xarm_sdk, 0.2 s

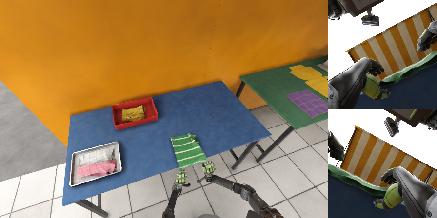R 512 -81 766, 69 22 69, -70 0 71, 58, tips 15 10 124, 21 83 126, 4 83 125, -13 85 122, -28 86 109. L 515 92 759, 68 -24 69, 71 -2 -71, 52, tips 15 -13 124, 21 -80 125, 4 -80 125, -13 -81 122, -28 -83 109. Base. Camera 144 341 1909, 64 -20 -74, -32 -95 -2
right.set_servo_cartesian([512.2, -80.7, 766.1, 46.0, 8.5, 99.1])
right.set_gripper_position(515)
right.move_thumb(15.3, 10.2, 124.0)
right.move_index(20.8, 83.4, 125.6)
right.move_middle(3.7, 83.4, 125.3)
right.move_ring(-12.8, 84.6, 122.1)
right.move_little(-27.7, 85.9, 109.0)
left.set_servo_cartesian([515.0, 91.5, 759.4, -45.6, 8.9, -101.0])
left.set_gripper_position(463)
left.move_thumb(15.1, -12.9, 124.0)
left.move_index(21.2, -80.3, 125.2)
left.move_middle(4.0, -80.3, 125.1)
left.move_ring(-12.5, -80.7, 121.6)
left.move_little(-27.5, -83.0, 109.1)
base.move(0.0, 0.0, 0.0)

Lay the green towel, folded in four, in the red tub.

right.set_servo_cartesian([513.0, -80.7, 772.1, 46.0, 8.5, 99.1])
right.set_gripper_position(518)
right.move_thumb(15.4, 9.9, 124.0)
right.move_index(20.8, 83.2, 125.6)
right.move_middle(4.2, 83.6, 125.3)
right.move_ring(-12.9, 84.4, 122.1)
left.set_servo_cartesian([515.7, 91.5, 765.4, -45.6, 8.9, -101.0])
left.set_gripper_position(460)
left.move_index(21.1, -80.5, 125.2)
left.move_ring(-12.5, -80.8, 121.6)
left.move_little(-27.3, -82.5, 109.0)
